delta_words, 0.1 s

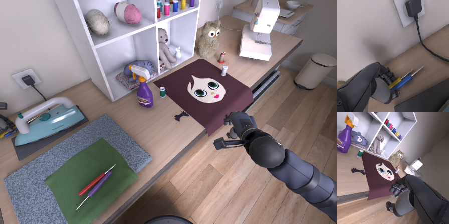R 225 500 336, 1 94 34, 5 -34 94, 28, tips 15 25 124, 22 68 125, 4 68 125, -13 69 122, -27 71 109. L -717 611 411, 8 99 10, 69 2 -72, 21, tips 16 -28 124, 21 -65 125, 3 -62 126, -12 -62 121, -27 -60 109. Base. Head 0 50. Camera 1368, 0 77 64, 100 0 0

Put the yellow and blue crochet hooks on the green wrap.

R right 0 close 1t500501501m500499500r500500500l500500500 L up 1 near 1 tipaway 0 close 15t500481494i499510497m501509497r500500500l500501500 B500500500 E500499
